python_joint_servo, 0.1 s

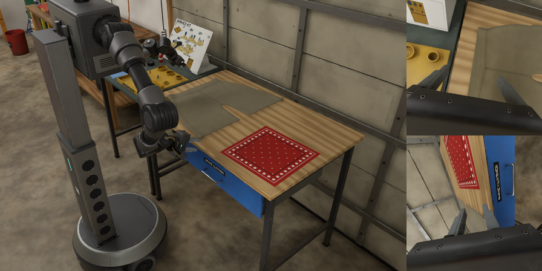R joints -12 65 -82 108 70 -12 -41, 280 -439 263, 88 1 -47, -47 -1 -88, 37. L joints 26 10 -21 84 -20 -71 41, 657 191 311, 57 -1 -82, -2 -100 0, 110. Torso joints 939. Base. Camera -484 -1535 1226, 49 66 -56, 79 -61 -3
right.servo_j([-0.216, 1.132, -1.432, 1.882, 1.225, -0.217, -0.723])
right.gripper.move(0.037)
left.servo_j([0.449, 0.174, -0.369, 1.474, -0.354, -1.240, 0.715])
left.gripper.move(0.110)
torso.move(0.939)
base.move(0.000, 0.000, 0.000)

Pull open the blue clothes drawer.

right.servo_j([-0.215, 1.134, -1.434, 1.885, 1.226, -0.217, -0.724])
left.servo_j([0.453, 0.160, -0.334, 1.503, -0.390, -1.282, 0.717])
torso.move(0.926)
